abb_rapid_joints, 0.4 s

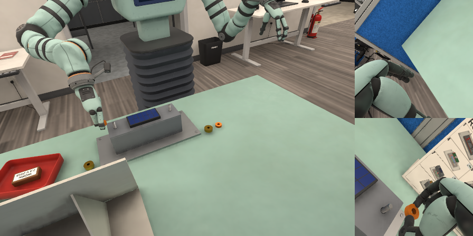R joints 27 59 -31 99 61 -69 55, 510 -346 956, 1 0 -100, 100 0 1, 8, tips 15 25 90, 14 55 91, 5 38 53. L joints 17 17 18 128 75 -140 54, 413 328 1054, 0 0 -100, -100 0 0, 81, tips 13 10 103, 18 -89 104, 3 -90 105. Torso joints 358. Base. Camera 1010 -301 1293, -75 27 -60, 40 91 -9
T_ROB_R: MoveAbsJ [26.6,59.2,-30.7,98.6,60.8,-69.1,55.5], vmax, fine, tool0;
T_ROB_R: g_MoveTo 8.2;
T_ROB_R: Set_thumb [14.8,25.4,89.9];
T_ROB_R: Set_index [14.5,54.7,91.4];
T_ROB_R: Set_middle [5.3,37.6,53.0];
T_ROB_L: MoveAbsJ [17.1,17.0,18.3,127.7,74.5,-139.7,53.7], vmax, fine, tool0;
T_ROB_L: g_MoveTo 80.6;
T_ROB_L: Set_thumb [12.7,10.3,103.3];
T_ROB_L: Set_index [17.8,-89.0,104.3];
T_ROB_L: Set_middle [3.4,-89.5,105.2];
Set_torso [358.1];
Set_base [0.0,0.0,0.0];

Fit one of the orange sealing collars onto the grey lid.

T_ROB_R: MoveAbsJ [27.0,57.2,-31.8,102.2,58.9,-73.0,60.8], vmax, fine, tool0;
T_ROB_R: g_MoveTo 0.0;
T_ROB_R: Set_thumb [14.8,30.6,87.9];
T_ROB_R: Set_index [15.1,48.7,89.1];
T_ROB_R: Set_middle [5.3,37.8,52.8];
Set_base [0.1,0.0,0.0];
